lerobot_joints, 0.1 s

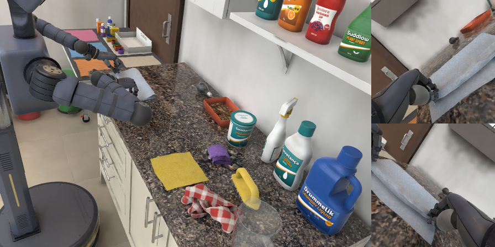R joints 69 28 -93 131 6 -95 89, 472 -13 752, 41 7 -91, 90 14 42, 0, tips 15 39 125, 22 51 126, 2 47 124, -12 47 121, -27 48 109. L joints 63 80 -83 131 13 -39 73, 504 259 751, 41 -11 -91, -88 23 -42, 0, tips 16 -45 125, 22 -55 127, 2 -49 125, -13 -47 122, -28 -49 109. Torso joints 673. Base. Camera -82 -1224 1509, 50 66 -56, 84 -53 12
{"right_j1.pos": 68.7, "right_j2.pos": 27.9, "right_j3.pos": -92.5, "right_j4.pos": 130.7, "right_j5.pos": 5.7, "right_j6.pos": -94.8, "right_j7.pos": 89.4, "right_grip.pos": 0, "right_thumb_x.pos": 15.0, "right_thumb_y.pos": 39.1, "right_thumb_z.pos": 125.4, "right_index_x.pos": 21.7, "right_index_y.pos": 50.7, "right_index_z.pos": 125.8, "right_middle_x.pos": 2.4, "right_middle_y.pos": 46.8, "right_middle_z.pos": 124.2, "right_ring_x.pos": -12.4, "right_ring_y.pos": 46.7, "right_ring_z.pos": 121.5, "right_little_x.pos": -27.1, "right_little_y.pos": 48.4, "right_little_z.pos": 109.5, "left_j1.pos": 62.7, "left_j2.pos": 80.3, "left_j3.pos": -83.2, "left_j4.pos": 131.3, "left_j5.pos": 13.4, "left_j6.pos": -38.5, "left_j7.pos": 73.1, "left_grip.pos": 0, "left_thumb_x.pos": 16.5, "left_thumb_y.pos": -44.6, "left_thumb_z.pos": 124.8, "left_index_x.pos": 22.0, "left_index_y.pos": -54.8, "left_index_z.pos": 126.7, "left_middle_x.pos": 1.9, "left_middle_y.pos": -48.6, "left_middle_z.pos": 125.2, "left_ring_x.pos": -12.7, "left_ring_y.pos": -46.6, "left_ring_z.pos": 122.0, "left_little_x.pos": -27.9, "left_little_y.pos": -48.7, "left_little_z.pos": 109.4, "t1.pos": 672.9, "forward.pos": 0.0, "left.pos": 0.0, "turn_left.pos": 0.0}

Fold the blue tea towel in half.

{"right_j1.pos": 69.1, "right_j2.pos": 27.9, "right_j3.pos": -91.6, "right_j4.pos": 130.5, "right_j5.pos": 7.8, "right_j6.pos": -94.6, "right_j7.pos": 88.8, "right_grip.pos": 0, "right_thumb_x.pos": 17.0, "right_thumb_y.pos": 54.1, "right_thumb_z.pos": 118.4, "right_index_x.pos": 20.7, "right_index_y.pos": 49.7, "right_index_z.pos": 124.8, "right_middle_x.pos": 3.4, "right_middle_y.pos": 52.8, "right_middle_z.pos": 124.2, "right_ring_x.pos": -13.4, "right_ring_y.pos": 56.7, "right_ring_z.pos": 122.5, "right_little_x.pos": -29.1, "right_little_y.pos": 56.4, "right_little_z.pos": 110.5, "left_j1.pos": 64.1, "left_j2.pos": 79.8, "left_j3.pos": -83.4, "left_j4.pos": 131.0, "left_j5.pos": 17.5, "left_j6.pos": -39.5, "left_j7.pos": 70.1, "left_grip.pos": 0, "left_thumb_x.pos": 16.5, "left_thumb_y.pos": -54.6, "left_thumb_z.pos": 118.8, "left_index_x.pos": 21.0, "left_index_y.pos": -50.8, "left_index_z.pos": 123.7, "left_middle_x.pos": 3.9, "left_middle_y.pos": -52.6, "left_middle_z.pos": 124.2, "left_ring_x.pos": -13.7, "left_ring_y.pos": -57.6, "left_ring_z.pos": 123.0, "left_little_x.pos": -29.9, "left_little_y.pos": -59.7, "left_little_z.pos": 110.4, "t1.pos": 672.9, "forward.pos": 0.0, "left.pos": 0.0, "turn_left.pos": 0.0}
